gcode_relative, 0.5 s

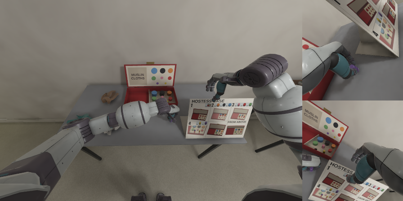R 541 -346 333, 3 0 -100, 100 -6 3, 59, tips 21 18 153, 30 98 155, 5 98 155. L 556 -161 52, 0 0 -100, -68 73 0, 11, tips 22 -40 153, 30 -74 154, 6 -70 155. Base. Head 0 48. Camera 127 0 732, 67 0 -74, 0 -100 0

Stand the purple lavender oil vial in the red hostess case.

T1 G91 G1 X0.0 Y0.0 Z0.0 A0.0 B0.0 C0.0 S59.9
T2 G91 G1 X0.1 Y0.7 Z30.2 A0.0 B0.0 C0.0 S0.0
